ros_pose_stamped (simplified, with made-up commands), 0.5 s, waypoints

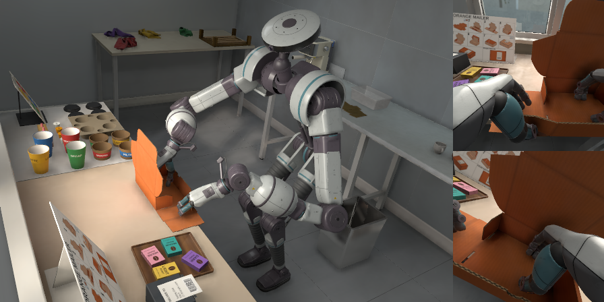R 682 -39 774, 3 11 -99, 100 0 3, 55, tips 21 21 153, 29 97 155, 6 96 154. L 643 154 784, 14 -56 -82, -97 -25 0, 48, tips 21 -23 153, 30 -92 154, 6 -93 155. Base. Camera 1297 1310 1784, -50 -72 -48, -85 52 11
right_pose: {position: {x: 0.6817, y: -0.0389, z: 0.7738}, orientation: {x: -0.704, y: -0.708, z: -0.049, w: 0.027}}
right_gripper: {position: 0.0554}
right_thumb: {thumb_x: 0.0215, thumb_y: 0.0207, thumb_z: 0.1530}
right_index: {index_x: 0.0294, index_y: 0.0966, index_z: 0.1546}
right_middle: {middle_x: 0.0055, middle_y: 0.0965, middle_z: 0.1544}
left_pose: {position: {x: 0.6426, y: 0.1543, z: 0.7840}, orientation: {x: 0.754, y: -0.584, z: 0.238, w: 0.185}}
left_gripper: {position: 0.0485}
left_thumb: {thumb_x: 0.0205, thumb_y: -0.0234, thumb_z: 0.1529}
left_index: {index_x: 0.0298, index_y: -0.0920, index_z: 0.1545}
left_middle: {middle_x: 0.0055, middle_y: -0.0926, middle_z: 0.1547}
base: {forward: 0.0000, left: 0.0000, turn_left: 0.000}

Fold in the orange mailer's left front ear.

right_pose: {position: {x: 0.6809, y: -0.0391, z: 0.7533}, orientation: {x: -0.704, y: -0.708, z: -0.056, w: 0.022}}
right_gripper: {position: 0.0693}
right_thumb: {thumb_x: 0.0229, thumb_y: 0.0081, thumb_z: 0.1540}
right_middle: {middle_x: 0.0064, middle_y: 0.1005, middle_z: 0.1554}
left_pose: {position: {x: 0.6797, y: 0.0813, z: 0.7817}, orientation: {x: 0.694, y: -0.654, z: 0.218, w: 0.207}}
left_gripper: {position: 0.0487}
left_thumb: {thumb_x: 0.0221, thumb_y: -0.0239, thumb_z: 0.1539}
left_index: {index_x: 0.0299, index_y: -0.0914, index_z: 0.1545}
left_middle: {middle_x: 0.0061, middle_y: -0.0932, middle_z: 0.1540}
